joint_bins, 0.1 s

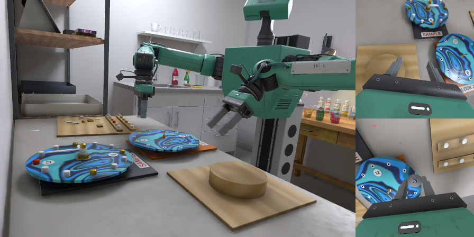R joints 99 31 -102 99 -83 81 -106, 583 -109 105, 0 0 -100, -12 -99 0, 39. L joints 99 74 -103 139 52 -60 61, 508 270 139, 64 -17 -75, -26 -97 0, 70. Torso joints 556. Base. Camera 962 800 292, -51 -84 -19, -86 50 8

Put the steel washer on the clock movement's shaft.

129 119 127 127 130 126 127 86 128 128 128 128 127 128 128 162 129 128 128 128
